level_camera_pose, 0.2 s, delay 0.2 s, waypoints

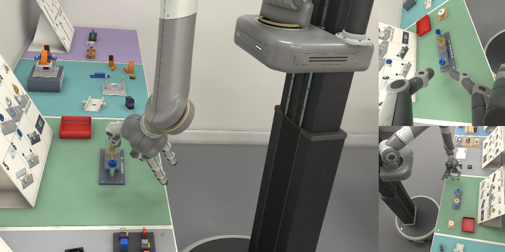R -102 600 1103, -36 69 62, 87 49 -3, 33, tips 0 -29 176, 30 123 158, 0 27 178, -30 123 158. Camera 1502, 4 43 90, 100 -10 0
R474650526464569562587549497033t500500500i500500500m500500500r500500500

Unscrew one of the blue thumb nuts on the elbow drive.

R469651528469580552547560436034i500502498m500501501r500502498
